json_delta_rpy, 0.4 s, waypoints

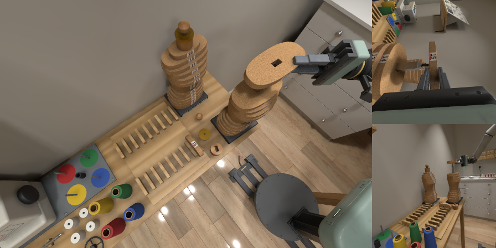R 566 73 406, 63 78 0, 0 0 100, 19. Base. Camera 505 450 756, 28 -19 -94, -61 -79 -2

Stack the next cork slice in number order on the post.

{"arm": {"position": {"x": 0.1, "y": -0.1, "z": -47.8}, "rotation": {"roll": 0.0, "pitch": 0.2, "yaw": -0.1}, "grip": 0.00}, "base": {"forward": 0.4, "left": 0.0, "turn_left": 0.0}}
